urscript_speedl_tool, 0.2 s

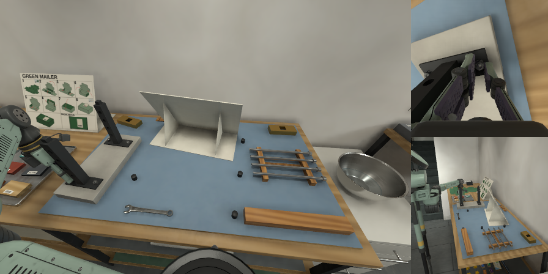R -505 489 346, 18 98 -4, -87 17 46, 13. Base. Camera 557, 0 66 75, 100 0 0

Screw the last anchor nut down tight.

speedl(in_tool([-0.001, -0.006, 0.000, -0.01, 0.01, 1.49]), a=5)
rq_move(229)
set_base([0.000, 0.000, 0.00])
